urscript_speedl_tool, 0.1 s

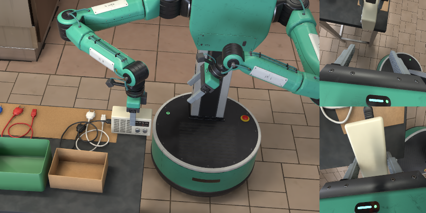R -35 1262 1249, -2 100 0, 4 0 100, 60. L 172 1140 1267, -59 80 3, 4 0 100, 84. Camera 1336, 4 69 72, 100 -5 0

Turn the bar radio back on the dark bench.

speedl(in_tool([0.007, 0.006, -0.059, 0.00, 0.00, 0.00]), a=5) # right
rq_move(139) # right
speedl(in_tool([0.000, 0.000, 0.000, 0.00, 0.00, 0.00]), a=5) # left
rq_move(61) # left
